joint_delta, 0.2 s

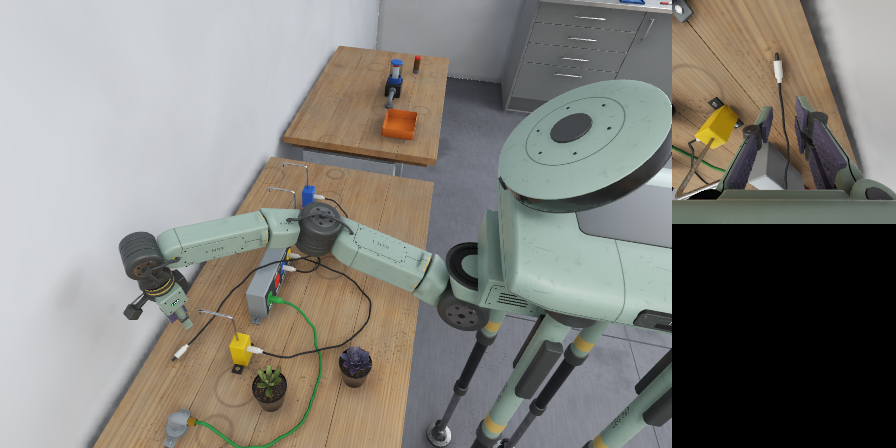R joints 11 105 -90 53 -83 106 -18, 849 151 116, -2 -15 -99, 86 -50 5, 28. Torso joints 618. Base. Camera 389 666 975, 15 -72 -68, -97 -22 2

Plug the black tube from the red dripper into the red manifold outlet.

R486477486480497505443500 B500500500
